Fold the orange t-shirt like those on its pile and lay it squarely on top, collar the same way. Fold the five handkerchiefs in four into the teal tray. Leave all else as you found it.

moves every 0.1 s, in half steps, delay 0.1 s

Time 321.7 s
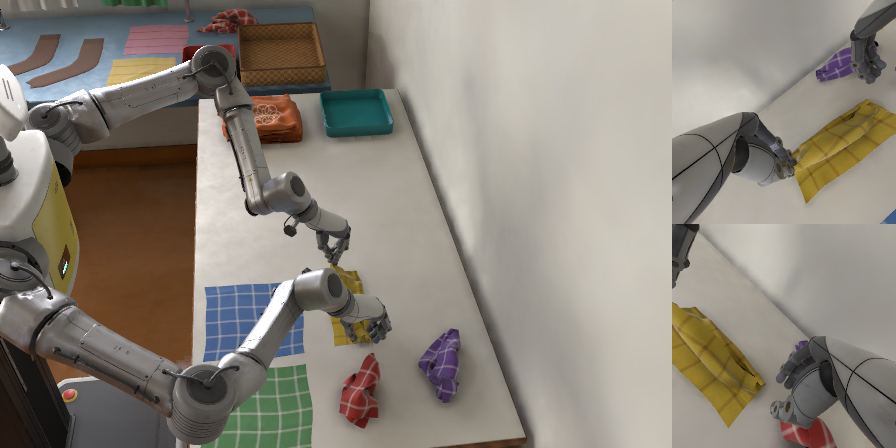C543 R524806489500600499593500536026t515529634i525572635m507572635r489572632e451747405 L507801545500600500400500491000t518452634i527445636m506452634r489449631e433710606

Lt506456472
Lt506456472
Lt506456472
Lt506456472
Lt506456472
Lt506456472
Lt506456472
Lt506456472
Lt506456472
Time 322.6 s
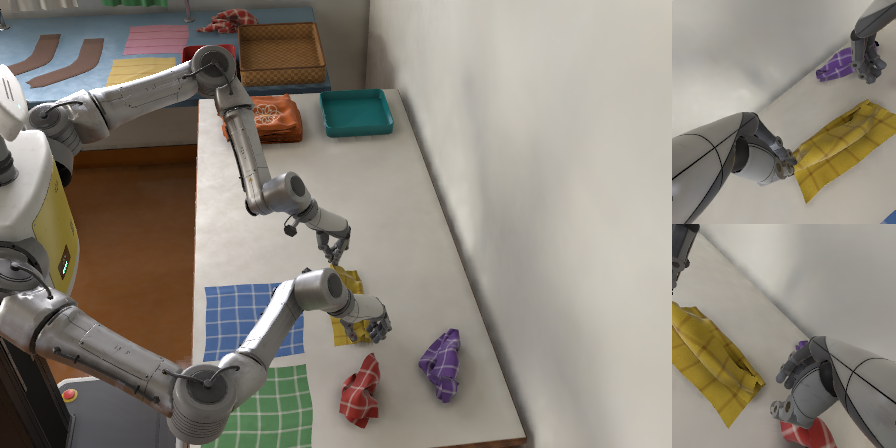C543 R524806489500600499593500536026t515529634i525572635m507572635r489572632e451747405 L507801545500600500400500490000t518451634i527444636m506452634r489449631e433710607

Lt506456472
Lt506457472
Lt506457472
Lt506457472
Lt506457473
Lt506457473
Lt506457473
Lt506457473
Lt506457473
Lt506457473
Lt506457473
Lt506457473
Lt506457473
Lt506457473
Lt506457473
Lt506457473
Lt506457473
Lt506457473
Lt506457473
L500490500t506457473
L502476500t506457473e503478490
L502460500502502500500t506457473e499468492
L502446500502504502500t506457473e496466497
L504440500500506502500t506457473e494460497
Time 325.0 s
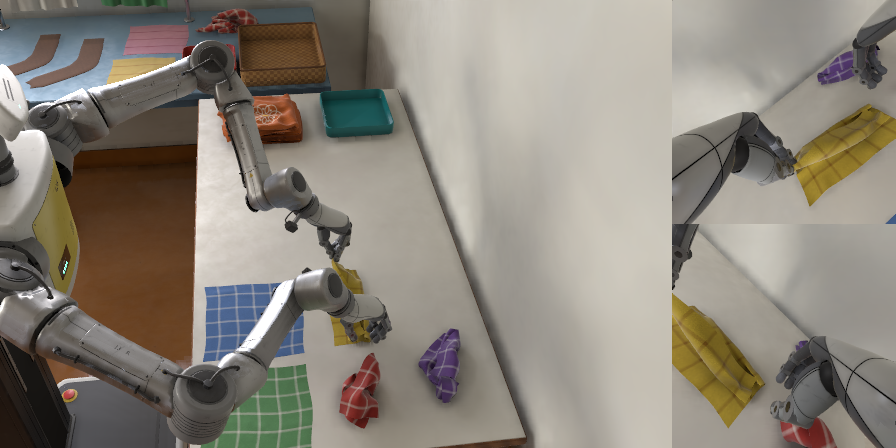C543 R524806489500600499593500536026t515529634i525572635m507572635r489572632e451747405 L508797545500600500400500491000t518451634i527444636m506452634r489449631e433705606

L502438498500506500500t506457473
L500438498500504500500t506457473
L500438498500504500500t506457473
L498438496500504500500t506457473
L495438495t506457473e491460491
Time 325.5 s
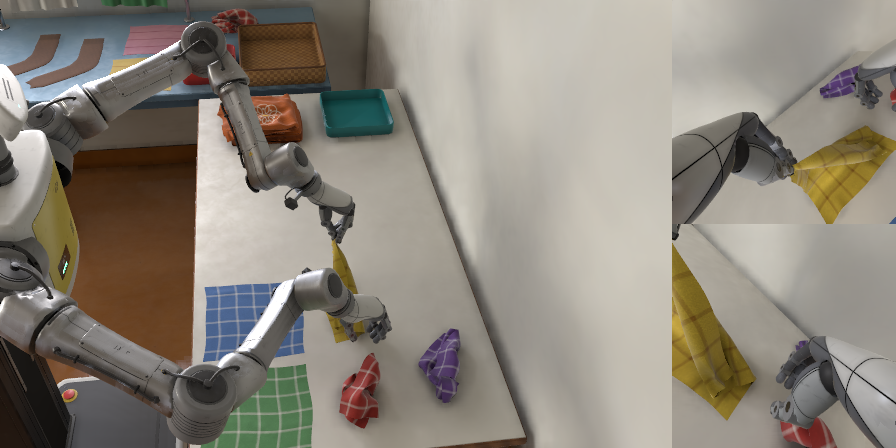C543 R524806489500600499593500536026t515529634i525572635m507572635r489572632e451747405 L509780544500600500400500496000t518451634i527443636m506452633r489449631e430694607

L495438495500502500500t506457473e491458489
L495438493500504500500t506457473
L495438495500504500500t506457473
L496438497500504500500t506457473
L496438497t506457473
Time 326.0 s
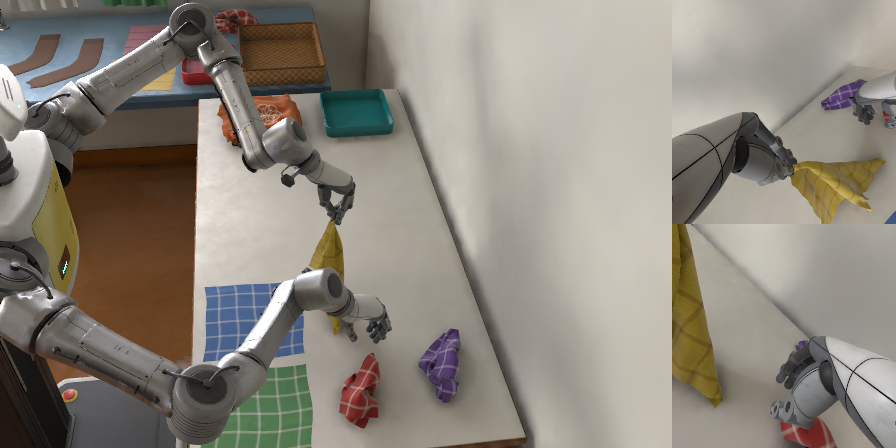C543 R524806489500600500593500536026t515529634i525572635m507572635r489572632e451747405 L508764543500600500400500498000t518451634i527443636m506452634r489449631e426683606

L496440497500504502500t506457473e489466489
L496438499t506457473
L494438499502502500500t506457473
L494438501502504500500t506457473
L494438501500504500500t506457473
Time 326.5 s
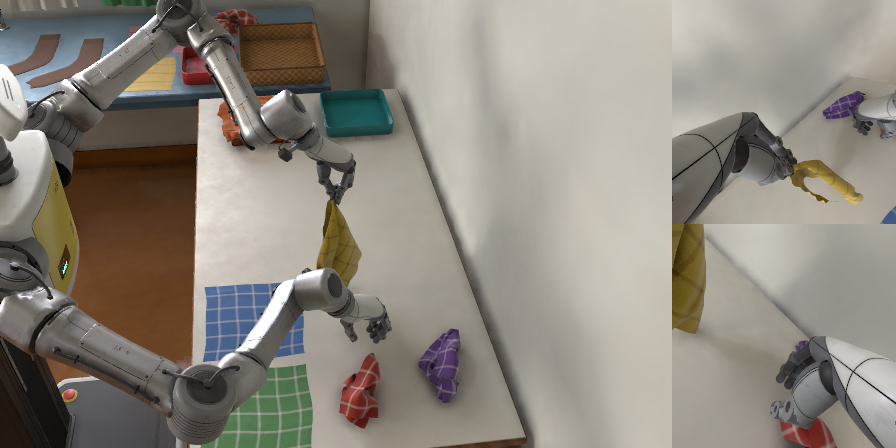C543 R524806489500600500593500536026t515529634i525572635m507572635r489572632e451747405 L508747542500600500400500501000t518451634i527443636m506452633r489449631e421674605

L494446499t506457473
L494458501500502500500t506457473e493482491
L498472500t506457473
L498488500t506457473
Lt506457473
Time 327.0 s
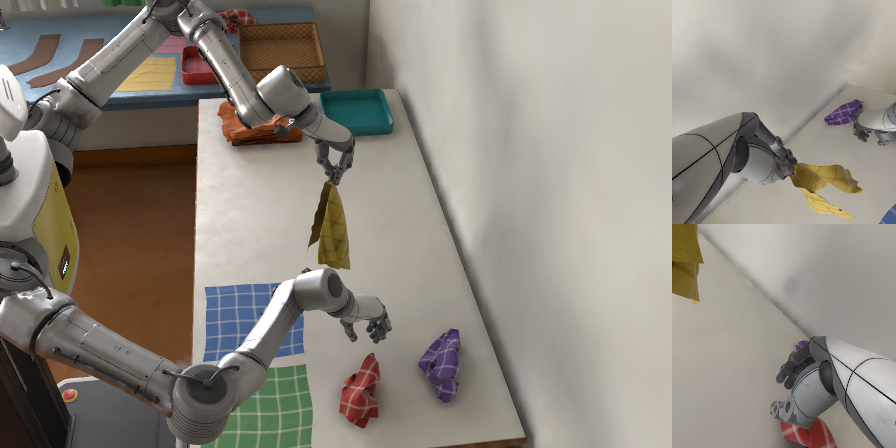C543 R524806489500600499593500536026t515529634i525572635m507572635r489572632e451747405 L507735542500600500400500504000t518451634i527443636m506452633r489449631e417668605

Lt506457473
Lt506457473
Lt506457473
Lt506457473
Lt506457473
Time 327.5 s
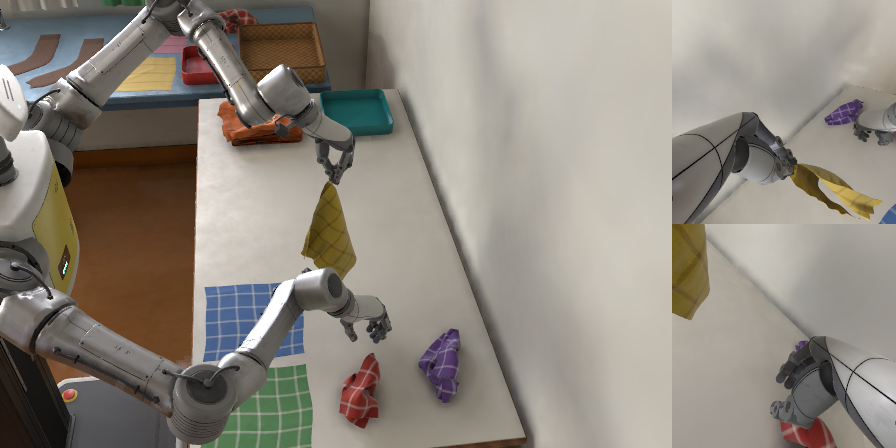C543 R524806489500600499593500536026t515529634i525572635m507572635r489572632e451747405 L507735542500600500400500504000t518451634i527443637m506452633r489449631e417668605

Lt506457473
Lt506457473
Lt506457473
Lt506457473
Lt506457473
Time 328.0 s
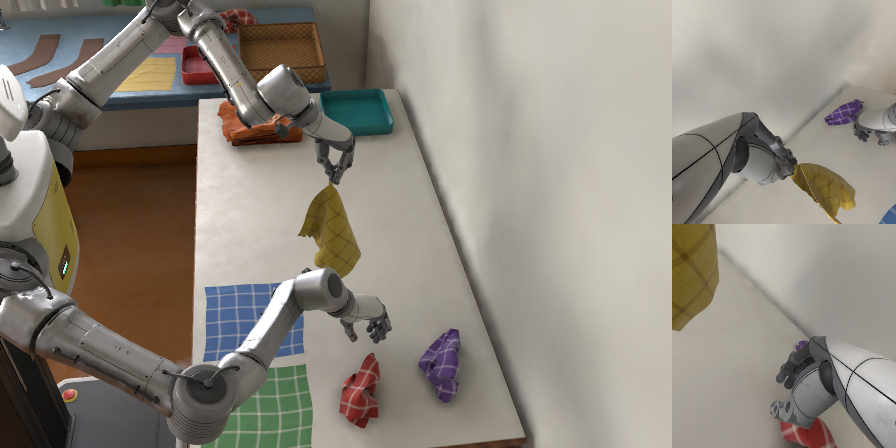C543 R524806489500600499593500536026t515529634i525572635m507572635r489572632e451747405 L507735542500600500400500504000t518451634i527443637m506452633r489449631e417668605

Lt506457473
Lt506457473
Lt506457473
Lt506457473
Lt506457473
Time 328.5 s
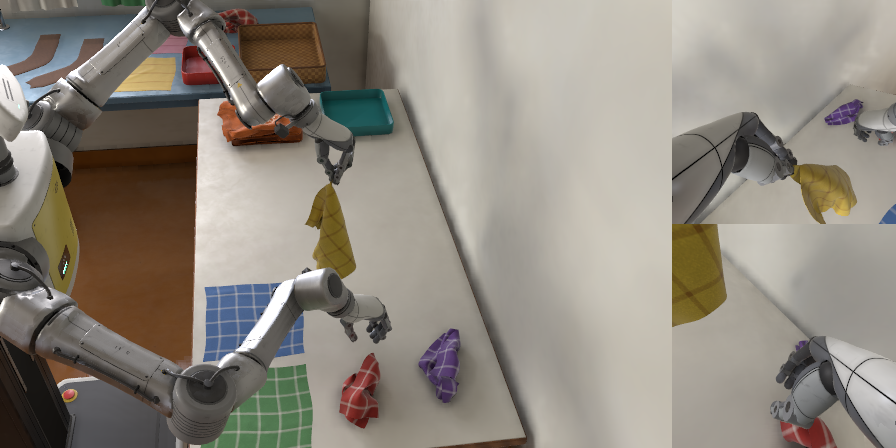C543 R524806489500600499593500536026t515529634i525572635m507572635r489572632e451747405 L507735542500600500400500504000t518451634i527443637m506452633r489449631e417668605

Lt506457473
Lt506457473
Lt506457473
Lt506457473
Lt506457473
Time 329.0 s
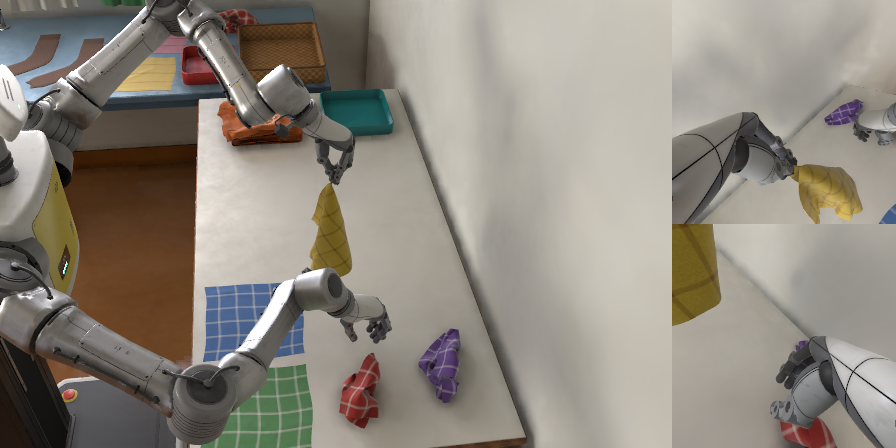C543 R524806489500600499593500536026t515529634i525572635m507572635r489572632e451747405 L507735542500600500400500504000t518450634i527443637m506452633r489449631e417668605

Lt506457473
Lt506457473
Lt506457473
Lt506457473
Lt506457473
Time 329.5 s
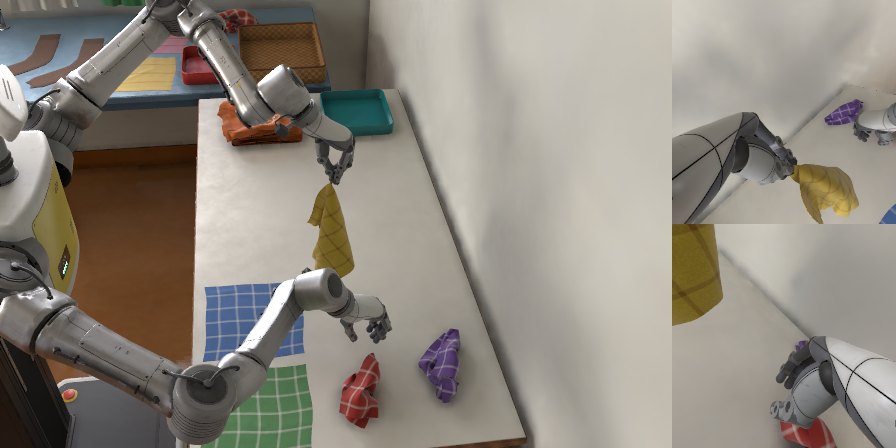C543 R524806489500600499593500536026t515529634i525572635m507572635r489572632e451747405 L507735542500600500400500504000t518450634i527443637m506452633r489449631e417668605

Lt506458473
Lt506458473
Lt506458473
Lt506458473
Lt506458473
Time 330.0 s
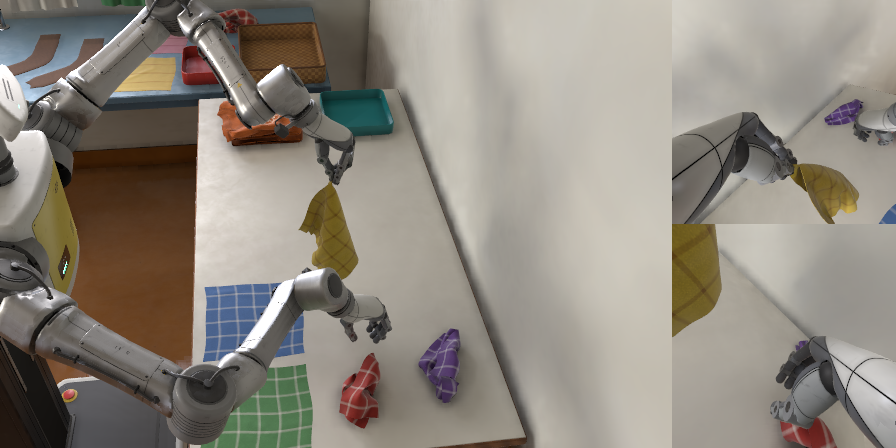C543 R524806489500600499593500536026t515529634i525572635m507572635r489572632e451747405 L507735542500600500400500504000t518450634i527443637m506452633r489449631e417668605

Lt506458473
Lt506458473
Lt506458473
Lt506458473
Lt506458473
